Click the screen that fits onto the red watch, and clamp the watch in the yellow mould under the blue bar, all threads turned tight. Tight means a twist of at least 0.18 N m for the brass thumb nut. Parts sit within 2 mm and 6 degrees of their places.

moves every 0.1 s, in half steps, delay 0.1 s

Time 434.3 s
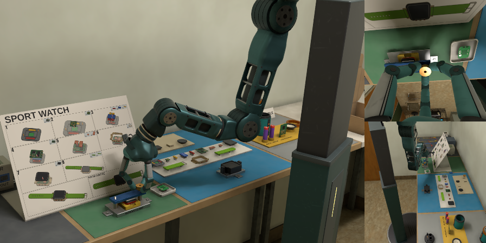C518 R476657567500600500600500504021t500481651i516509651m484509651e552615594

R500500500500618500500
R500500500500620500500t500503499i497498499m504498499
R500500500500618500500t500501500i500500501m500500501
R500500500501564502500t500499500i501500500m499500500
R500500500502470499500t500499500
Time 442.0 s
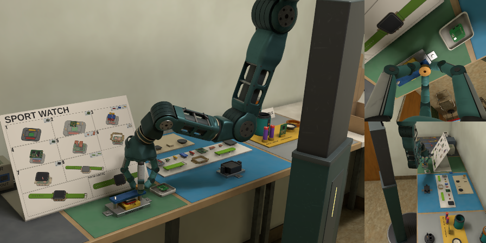C518 R476657567501600500596499470025t500479652i518510651m482510651e549614592

R498500501499530503500t500510496i488493495m512493494
R500500500498596501500t500507497i492495496m510494495
R499500498500618500500
R497500499502618499500t500503499i496498498m505497498
R498500501500618500500t500501500i499500500m500500501
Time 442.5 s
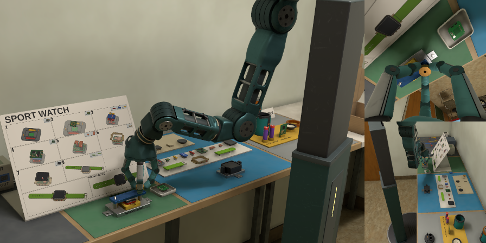C518 R476657567500600500583500444021t500481651i516509651m484509651e546613589

R500498500501566502500t500499500i501500500m499501500
R500498500502470499500t500499500m499501500
R500500500501404497500
R501500502499384498500
R501500502500382500500i500500501m501500500
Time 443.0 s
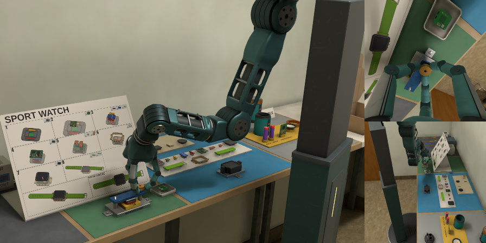C518 R476657567501600500573500432025t500479652i518510651m483510652e544612588

R501500502500382500500t500504498i495497498m506497497
R498500501499436503500t500508497i490494495m511494495
R498500501499532503500t500510496i488493494m512493494
R500500500500596500500t500508497
R500500500502616499500i490494495
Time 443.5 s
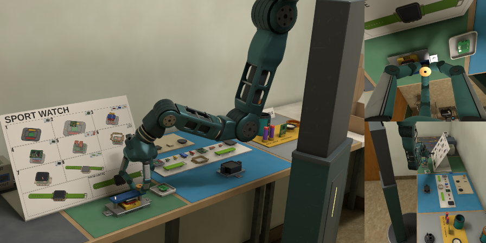C518 R476657567500600500599500485021t500481651i516509651m484509651e551615593

R500500500502620499500t500504499i495497498m506497498
R500500500500620500500t500500499i501500500m500500501
R500498500501564502500t500499500m499501500
R500500500502468499500i501500500
R500500500499404498500
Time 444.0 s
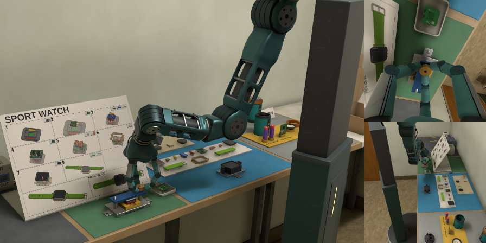C518 R476657567500600500545500411023t500480651i518510651m483510652e540610585

R501500502500384500500
R501498502500382500500t500499501i501501501m499500501
R500500500498382501500t500503499i496498498m504497498
R498500501499436503500t500508497i491495496m510494496
R498500501501532502500t500510496i488493494m512493494
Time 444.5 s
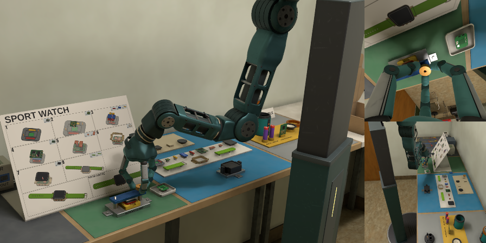C518 R476657567501600501600499492024t500479652i518510651m483510652e551615593

R500500500500596500500m512493494
R500498500500616500500
R500498500500618500500t500504499i495497498m506497498
R500500500501618502500t500500499i501500500m499500500
R500498500501564502500t500499500
